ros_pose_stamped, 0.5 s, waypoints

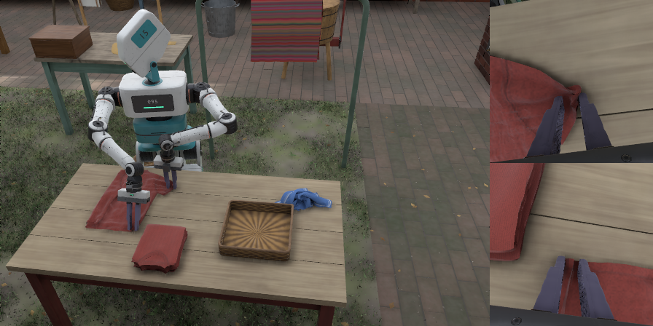R 698 -65 798, 45 -12 -88, -19 -98 3, 20. L 422 77 794, 0 -3 -100, 20 98 -3, 23. Base. Camera 2005 397 2106, -80 2 -60, 5 100 -3
right_pose: {position: {x: 0.6976, y: -0.0653, z: 0.7983}, orientation: {x: 0.966, y: -0.090, z: 0.238, w: 0.038}}
right_gripper: {position: 0.0204}
left_pose: {position: {x: 0.4223, y: 0.0770, z: 0.7936}, orientation: {x: -0.098, y: -0.995, z: 0.018, w: 0.000}}
left_gripper: {position: 0.0231}
base: {forward: 0.0000, left: 0.0000, turn_left: 0.000}

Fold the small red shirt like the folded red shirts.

right_pose: {position: {x: 0.6963, y: -0.0716, z: 0.7944}, orientation: {x: 0.967, y: -0.090, z: 0.236, w: 0.039}}
right_gripper: {position: 0.0097}
left_pose: {position: {x: 0.4203, y: 0.0696, z: 0.7899}, orientation: {x: -0.099, y: -0.995, z: 0.014, w: 0.001}}
left_gripper: {position: 0.0096}
base: {forward: 0.0000, left: -0.0001, turn_left: -0.001}
